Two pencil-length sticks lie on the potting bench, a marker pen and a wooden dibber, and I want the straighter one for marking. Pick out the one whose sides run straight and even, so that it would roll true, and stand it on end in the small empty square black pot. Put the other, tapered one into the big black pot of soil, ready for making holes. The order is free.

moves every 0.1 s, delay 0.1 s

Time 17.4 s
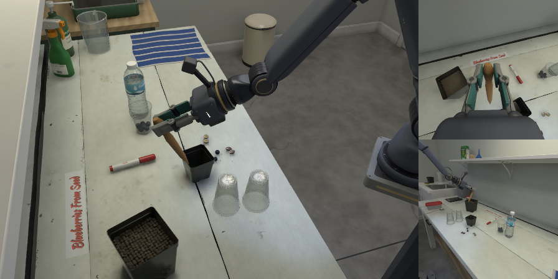C542 R477619387409542493492500600022e577538396

R491498453498489515500
R491501453497488514500
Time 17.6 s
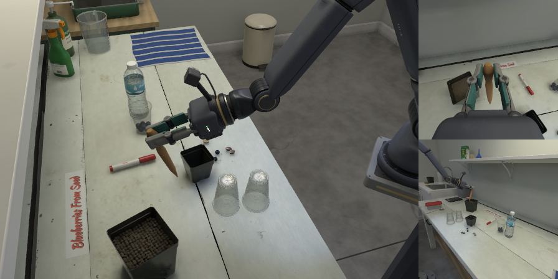C542 R475618377406531485484500599022e572540395

R491504453497488514500
R491506455497489514500
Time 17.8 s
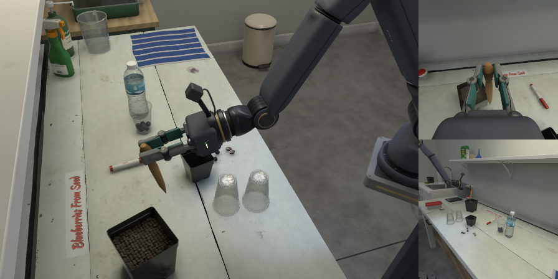C542 R473619364405517473473500596022e565545395

R493507460496490512500
R495506471497492509500
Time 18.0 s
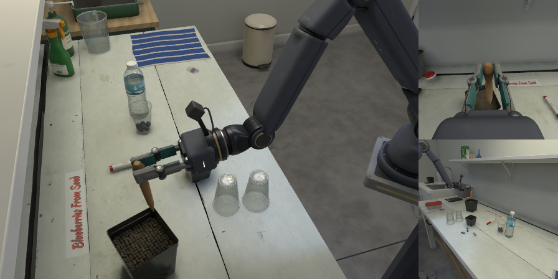C542 R472620357406510468468500595022e558550394

R496505482498495506500
R498503491
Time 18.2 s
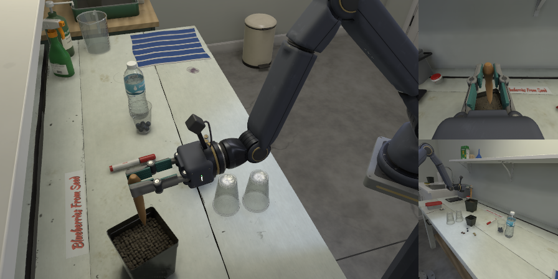C542 R471622352407505463463500593022e555554393

hold
hold
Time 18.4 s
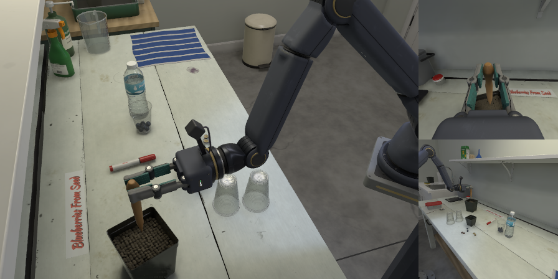C542 R471622352407505463463500593022e554554393

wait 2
R500505500
R500512500
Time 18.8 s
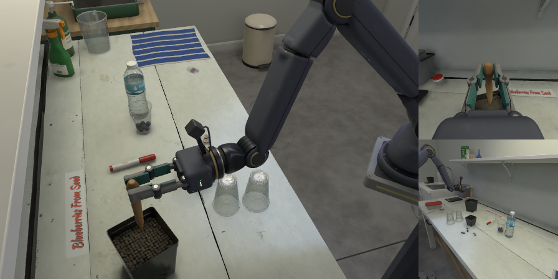C542 R471623352407505463463500593022e554555393

R500520499e487514496
R500528499
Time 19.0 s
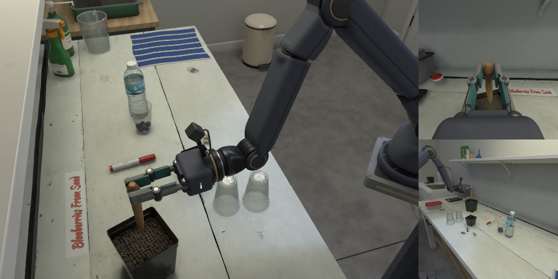C542 R471626352407505464464500593022e551558392

R500530500
R500529500
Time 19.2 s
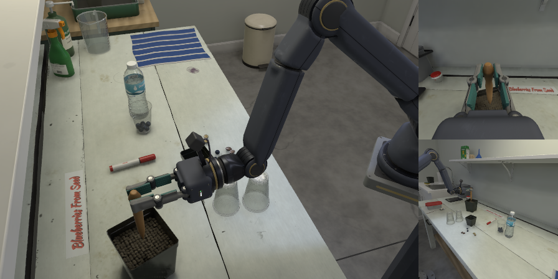C542 R471632352407505464464500593022e547563392

R500525500
R500522500
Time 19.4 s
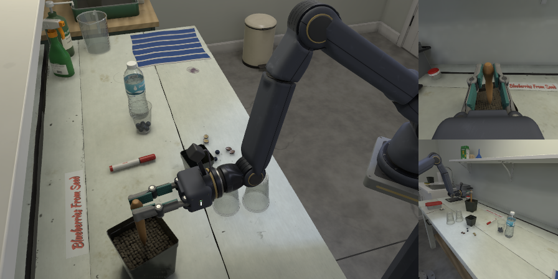C542 R471638352407504463463500593022e544568392

R500521500
R500520500
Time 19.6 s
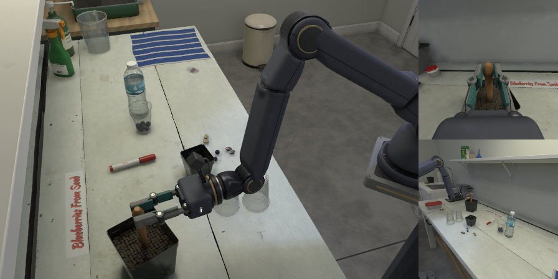C542 R471643352407505464463500593022e542572392

R501520500
R500518500
